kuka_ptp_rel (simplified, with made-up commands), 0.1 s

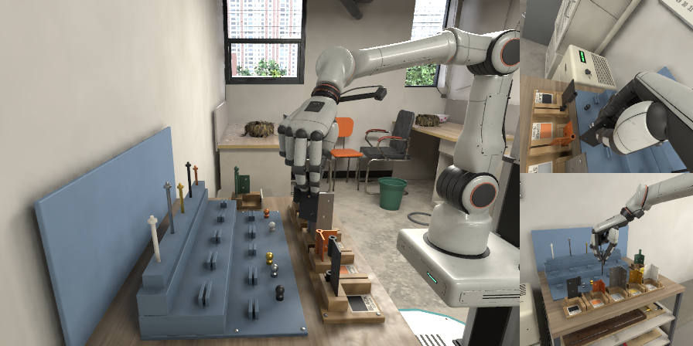R joints -5 -7 108 20 65 -84, 540 173 143, 7 6 -100, 56 82 9, 0, tips 21 57 176, 33 75 178, 9 75 178, -14 60 80, -31 59 73. Torso joints 350. Base. Camera 675 801 359, -3 -96 -29, -100 4 0

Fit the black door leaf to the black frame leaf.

PTP_REL {A1 -1.65, A2 0.38, A3 -0.88, A4 -0.12, A5 2.20, A6 -2.37}
GRIP(0.6)
